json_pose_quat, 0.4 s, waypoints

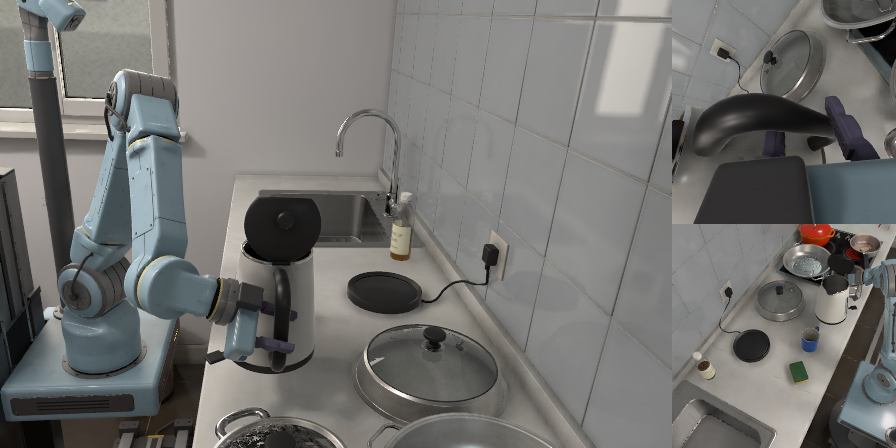R 430 -308 195, 92 12 -37, -11 -83 -55, 41. Base. Camera 390 -1032 633, 14 92 -36, 99 -12 5
{"arm": {"position": [0.430, -0.308, 0.195], "rotation": [0.209, -0.803, 0.205, -0.519], "gripper": 0.041}, "base": [0.000, 0.000, 0.000]}

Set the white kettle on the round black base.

{"arm": {"position": [0.448, -0.286, 0.246], "rotation": [0.236, -0.803, 0.199, -0.510], "gripper": 0.032}}
